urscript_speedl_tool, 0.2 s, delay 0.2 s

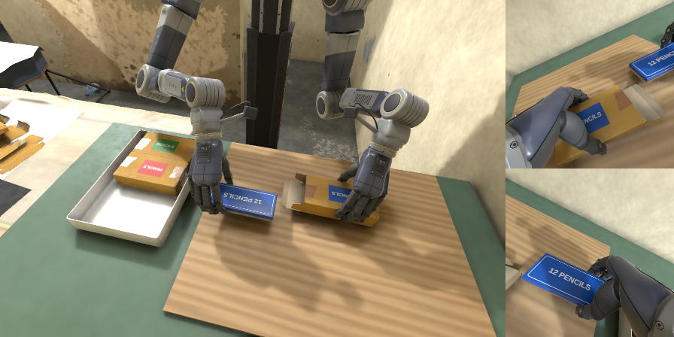R -53 484 356, 25 97 -7, -21 -2 -98, 65, tips 15 7 124, 21 87 126, 4 87 125, -13 87 121, -28 83 109. L 230 489 361, -28 95 12, 20 -6 98, 87, tips 15 5 125, 21 -96 125, 5 -97 126, -12 -97 122, -28 -98 106. Base. Camera 547, 2 74 68, 100 -3 0

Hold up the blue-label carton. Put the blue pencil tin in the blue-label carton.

speedl(in_tool([-0.007, -0.037, -0.004, -0.01, 0.00, -0.03]), a=5) # right
rq_move(122) # right
set_thumb([0.000, 0.000, 0.000]) # right
set_index([0.000, 0.000, 0.000]) # right
set_middle([0.000, 0.000, 0.000]) # right
set_ring([0.000, 0.000, 0.000]) # right
set_little([0.000, 0.000, 0.000]) # right
speedl(in_tool([-0.001, -0.022, 0.013, 0.00, 0.00, 0.00]), a=5) # left
rq_move(63) # left
set_thumb([0.005, 0.003, 0.000]) # left
set_index([0.000, 0.000, 0.000]) # left
set_middle([0.000, 0.000, 0.000]) # left
set_ring([0.003, -0.006, 0.000]) # left
set_little([0.003, 0.009, 0.003]) # left
set_base([0.000, 0.000, 0.00])
